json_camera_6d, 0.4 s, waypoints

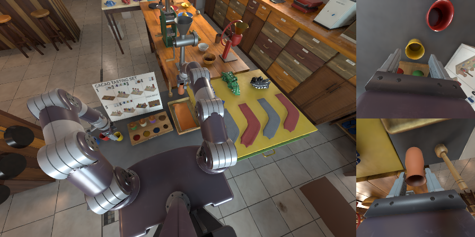R 27 -281 975, -10 18 98, -96 25 -15, 49. L -433 101 811, 0 48 88, -37 -81 45, 73. Base. Camera 845, 0 -49 -87
{"right": {"position": [0.027, -0.281, 0.975], "rotation": [0.274, 0.951, -0.143, -0.956, 0.253, -0.145], "gripper": 0.049}, "left": {"position": [-0.433, 0.101, 0.811], "rotation": [-0.928, 0.327, -0.178, -0.373, -0.813, 0.447], "gripper": 0.073}, "base": [0.000, 0.000, 0.000]}

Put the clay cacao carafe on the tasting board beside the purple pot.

{"right": {"position": [0.027, -0.264, 0.932], "rotation": [0.275, 0.950, -0.147, -0.956, 0.254, -0.145], "gripper": 0.045}, "left": {"position": [-0.433, 0.101, 0.811], "rotation": [-0.928, 0.327, -0.178, -0.373, -0.813, 0.447], "gripper": 0.073}, "base": [0.000, 0.000, 0.000]}
